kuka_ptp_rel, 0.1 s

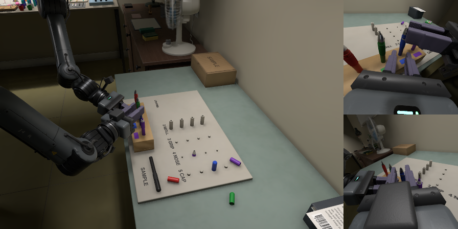R joints -35 -2 4 75 -62 28 -42, 201 -28 918, 68 73 -1, 73 -68 -1, 25. L joints -21 23 -68 81 37 17 -167, 186 0 862, 77 -55 -34, -58 -81 0, 25. Torso joints 638. Base. Camera 176 -724 1409, 17 78 -60, 98 -20 0

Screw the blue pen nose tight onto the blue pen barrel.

R: PTP_REL {A1 -4.63, A2 -2.36, A3 -0.78, A4 9.73, A5 6.01, A6 -11.33, A7 5.32}
L: PTP_REL {A1 1.26, A2 -0.20, A3 -1.33, A4 -0.43, A5 0.92, A6 -0.81, A7 0.82}
